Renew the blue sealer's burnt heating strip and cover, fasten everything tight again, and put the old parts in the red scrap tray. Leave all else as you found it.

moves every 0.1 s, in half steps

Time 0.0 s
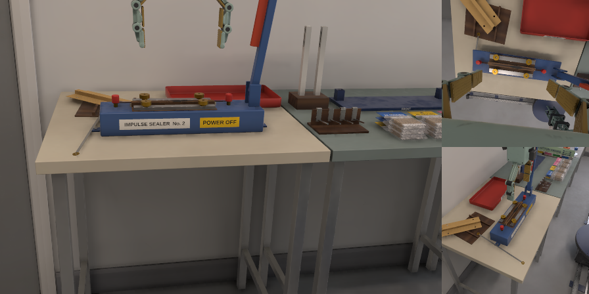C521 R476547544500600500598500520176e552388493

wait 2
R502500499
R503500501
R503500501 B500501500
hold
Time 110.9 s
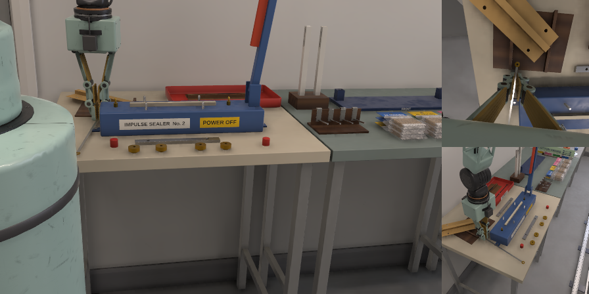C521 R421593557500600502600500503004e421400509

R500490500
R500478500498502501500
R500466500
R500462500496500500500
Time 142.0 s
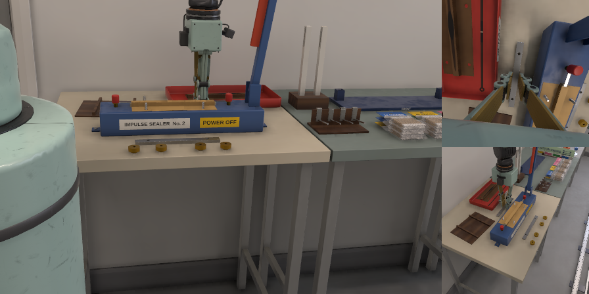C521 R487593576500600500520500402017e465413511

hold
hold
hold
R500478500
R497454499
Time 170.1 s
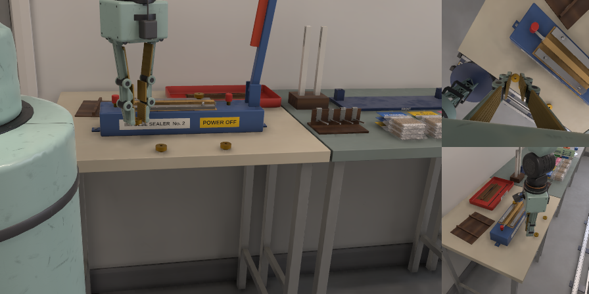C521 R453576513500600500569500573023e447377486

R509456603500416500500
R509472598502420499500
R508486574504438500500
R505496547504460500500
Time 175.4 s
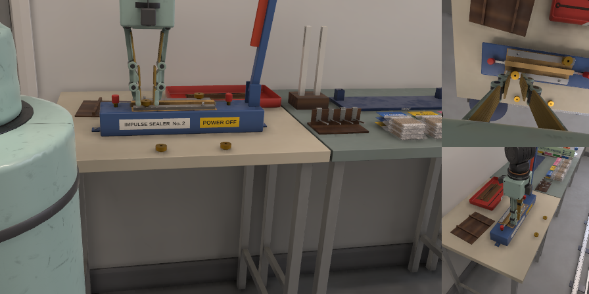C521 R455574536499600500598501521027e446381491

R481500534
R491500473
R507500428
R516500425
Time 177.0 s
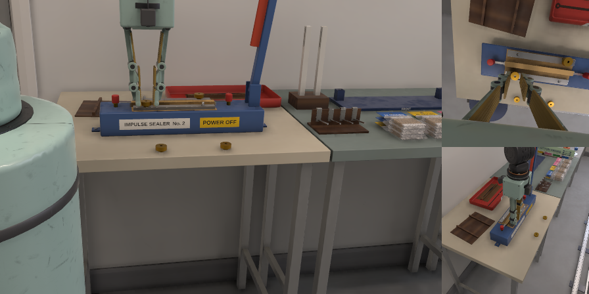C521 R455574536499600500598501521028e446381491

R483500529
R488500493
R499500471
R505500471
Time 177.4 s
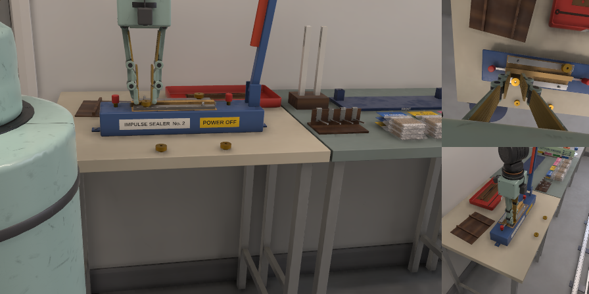C521 R454575537500600500598499520028e444382491

R505500484498500501485
R504500496498500501500
R502500499
hold
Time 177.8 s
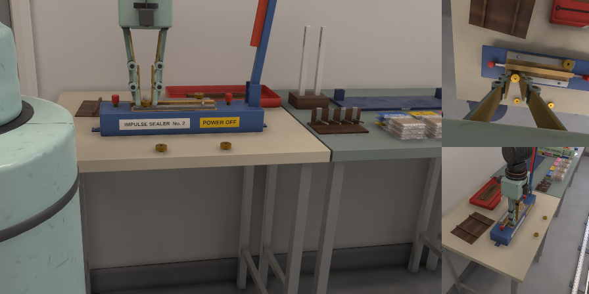C521 R455575536500600500598500521025e445381491

hold
R500500500500524500500
R500500500500558500500
R500500500500578500500
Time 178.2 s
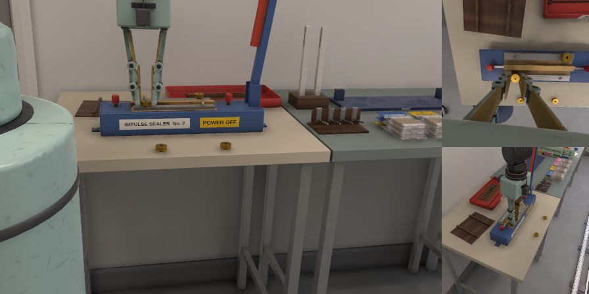C521 R455575536500600500600500508024e445381491

R500500500500582500500
R500500500500582500500
R500500500498582501500
R500500500500568500500
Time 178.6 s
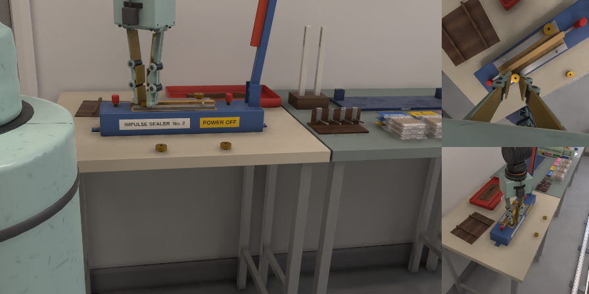C521 R455575535500600500587500451023e445381491

R500500500500538500500
hold
hold
R500500500501504502512
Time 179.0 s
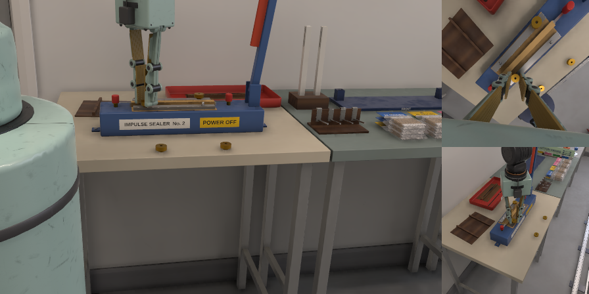C521 R455575536500600500574500432023e445381491

hold
hold
hold
R502498499500500500506
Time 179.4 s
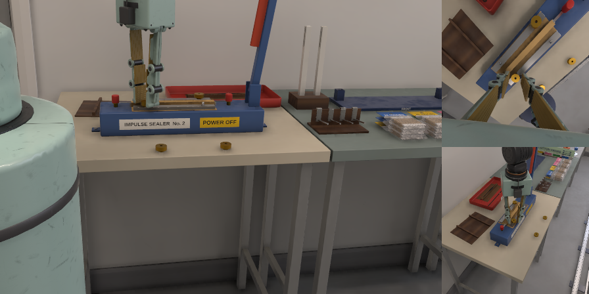C521 R455575536500600500573500431036e446381491

R513486494500492500500
R527476487500482500500
R558480473500464500500
R586494462500448500500
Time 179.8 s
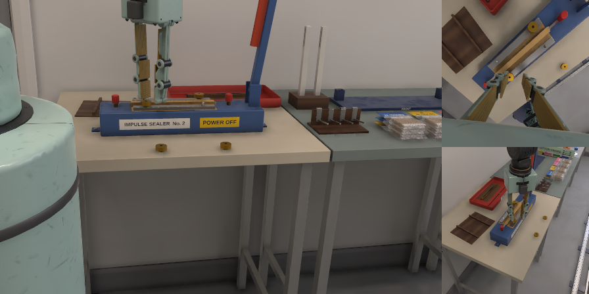C521 R461571533500600500582500443042e450378487

R600506455500440500500
R599512453499438498500
R599526453499438498500
R598536454499438498500
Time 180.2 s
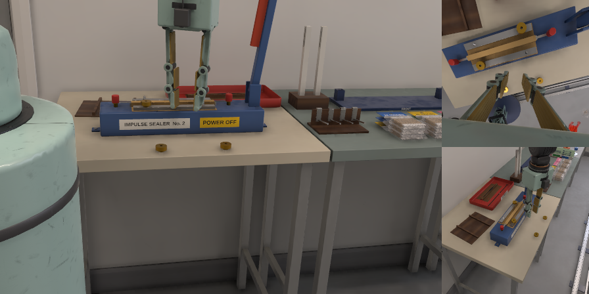C521 R483574523499600501599502485042e466380482

R594542456498442496500
R587542459498446496500
R567534469500458496500
R545524478500472496500
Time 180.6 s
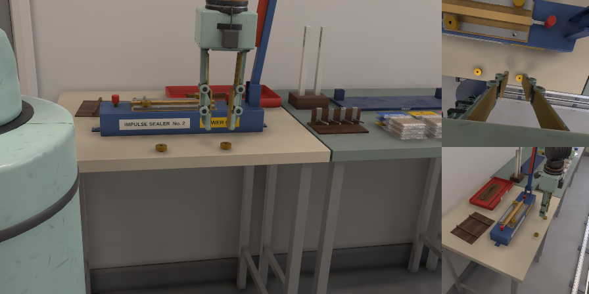C521 R501582515498600500597502524042e482386481

R520510490500486496500
R507504496498496496500
hold
hold
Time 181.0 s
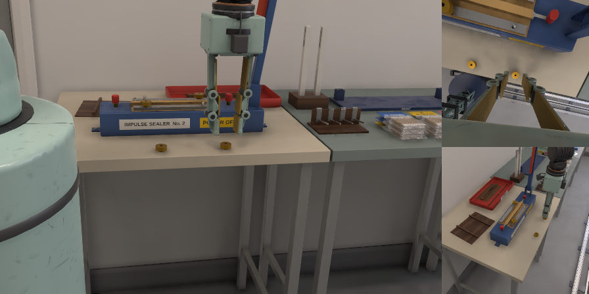C521 R504583514499600500595501530042e484387481

hold
hold
hold
R502518499
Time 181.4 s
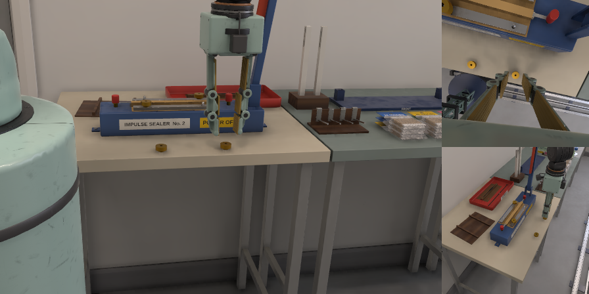C521 R504583514500600500596500529042e484387481

R502538499
R502544499
R499532498500500500471
R500516500
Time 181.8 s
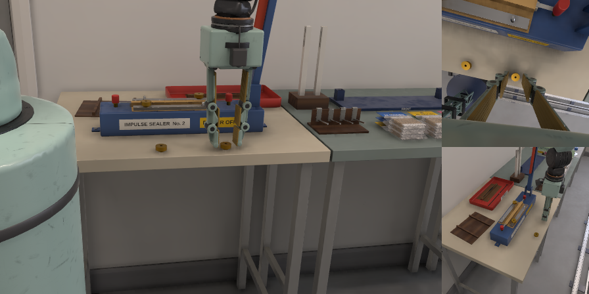C521 R504591514500600499596501529042e487393486

R501506502502500499500
hold
hold
hold
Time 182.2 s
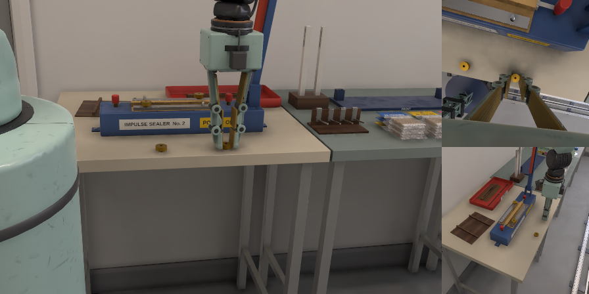C521 R504592514500600500596500529023e487394486

hold
hold
R500478500500486500500
R497454504500468500500
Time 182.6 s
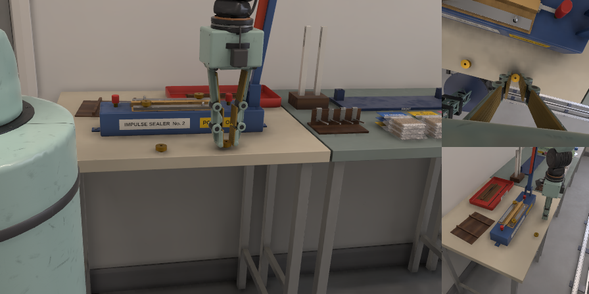C521 R504591514500600500594500533023e487393485

R487432524500446500500
R477428552498428501500
R463432574497418499500
R458442587500416500500
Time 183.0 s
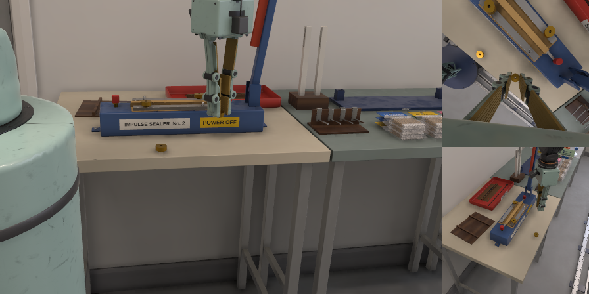C521 R498574525501600500562500579023e476383481

R456458591501416502500
R458472587501420502500
R468486567503440501500
R480496541503464501500
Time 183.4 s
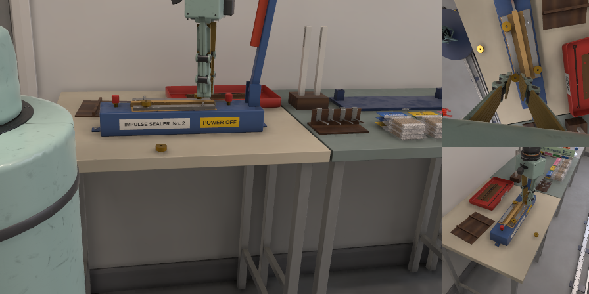C521 R490569541501600498515501599023e466383486

R491500518504484503500
hold
R500502500503500501500
hold
